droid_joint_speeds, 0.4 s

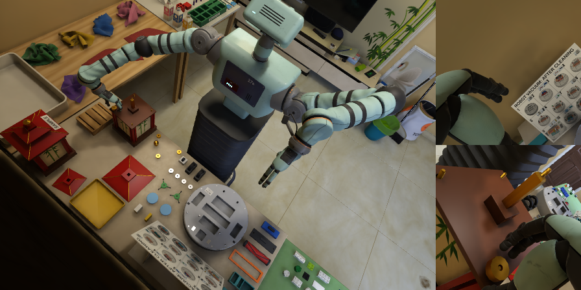R joints 21 58 -22 55 136 -117 -85, 346 -485 198, 0 0 -100, -31 95 0, 44, tips 12 11 104, 20 67 106, 5 68 105. L joints 11 137 10 122 134 -61 58, 366 292 640, 1 0 -100, -100 -1 -1, 81, tips 13 10 103, 18 -89 104, 3 -90 105. Torso joints 440. Base. Camera 816 234 1320, -51 -15 -85, -59 77 22

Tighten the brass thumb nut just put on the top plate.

[0.01, -0.02, 0.00, -0.04, -0.02, 0.00, -0.02, 0.49, 0.000, 0.008, 0.000, 0.000, -0.006, 0.000, 0.000, -0.006, 0.000, 0.00, 0.00, 0.00, 0.00, 0.00, 0.00, 0.00, 0.00, 0.000, 0.000, 0.000, 0.000, 0.000, 0.000, 0.000, 0.000, 0.000, 0.000, 0.000, 0.000, 0.000]
